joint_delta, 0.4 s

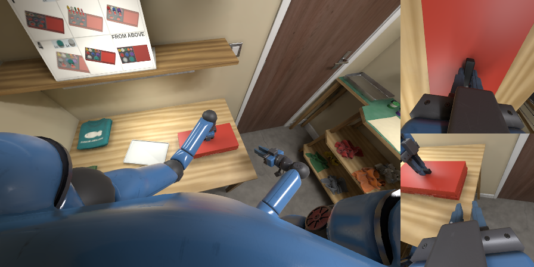R joints 39 -9 108 53 -86 -76, 452 -287 128, 63 52 -58, 64 -77 0, 24. L joints -24 20 81 0 -101 -45, 516 19 81, 0 0 -100, -93 -36 0, 18. Torso joints 742. Base. Camera 93 9 852, 50 7 -86, 14 -99 0

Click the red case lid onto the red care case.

R497504496498501504500 L501499474501526499483 T499 B500500500
